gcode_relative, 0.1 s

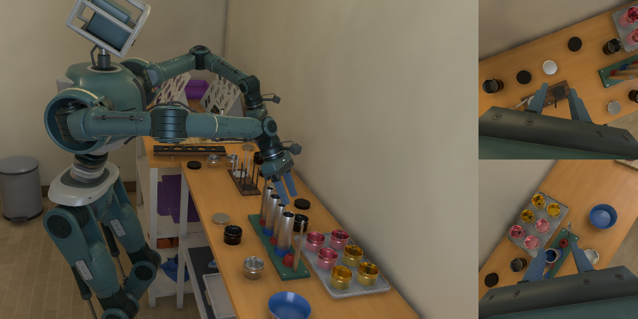R 643 -154 230, 47 -17 -86, -34 -94 0, 48. L 526 287 226, 36 -2 -93, -17 -98 -5, 40. Base. Camera 606 -1260 830, -10 90 -41, 98 15 9

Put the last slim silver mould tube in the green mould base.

T2 G91 G1 X-5.2 Y23.6 Z0.2 A0.1 B-0.5 C2.1 S39.8
